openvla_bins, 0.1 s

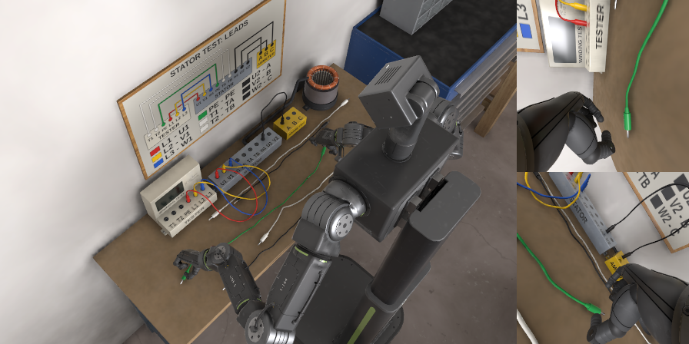R 230 -80 1803, 8 40 91, -84 -46 28, 30, tips 12 10 91, 13 69 91, 5 37 62, -8 33 56, -18 33 49. L -236 308 1559, -54 74 39, 61 67 -42, 8, tips 14 -25 91, 15 -54 91, 5 -37 63, -8 -34 56, -18 -33 50. Base. Camera 2383, 1 -53 -85

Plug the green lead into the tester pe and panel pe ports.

129 127 130 139 132 122 92 128 129 128 128 126 128 128 128 128 128 128 128 128 128 128 129 128 130 128 125 123 26 128 128 128 128 128 128 128 128 128 128 128 128 128 128 128 128 128 128
